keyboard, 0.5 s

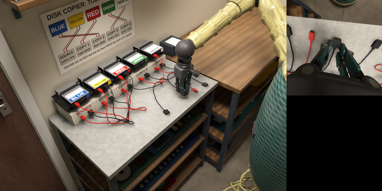R 142 814 977, -1 100 0, -83 -1 -56, 23. Camera 861, -5 65 76, 100 7 0

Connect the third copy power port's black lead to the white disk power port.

> a4 r67 w26 e40 x23
